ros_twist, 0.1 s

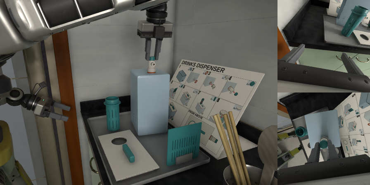R 510 -141 1136, 9 24 -97, 94 -33 0, 23. L 262 152 880, 83 -32 -45, -36 -93 0, 110. Base. Camera 59 -656 1205, 58 76 -29, 80 -60 -1

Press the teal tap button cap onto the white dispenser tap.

right_twist: {linear: {x: 0.000, y: 0.000, z: 0.042}, angular: {x: 0.00, y: 0.00, z: 0.00}}
right_gripper: {position: 0.000}
left_twist: {linear: {x: 0.000, y: 0.000, z: 0.000}, angular: {x: 0.00, y: 0.00, z: 0.00}}
left_gripper: {position: 0.110}
cmd_vel: {linear: {x: 0.000, y: 0.000}, angular: {z: 0.00}}
